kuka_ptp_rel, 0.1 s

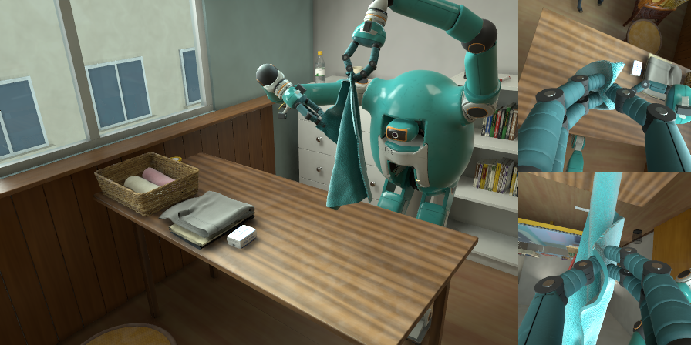R joints 100 53 -40 64 126 -91 -157, 568 -80 1166, -13 80 -58, -95 -27 -16, 0, tips 0 -10 147, 12 7 148, -12 7 147. L joints 155 43 -93 60 -67 89 -23, 565 28 1320, 48 -9 -87, 22 -95 22, 0, tips 0 9 145, 12 -7 147, -12 -7 147. Torso joints 435. Base. Camera 1623 623 1557, -67 -62 -40, -66 75 -6

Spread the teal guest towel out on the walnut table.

R: PTP_REL {A1 0.72, A2 1.41, A3 -0.92, A4 1.44, A5 -0.78, A6 1.35, A7 0.60}
L: PTP_REL {A1 -0.03, A2 0.88, A3 -0.10, A4 1.19, A5 -0.36, A6 -1.24, A7 2.44}
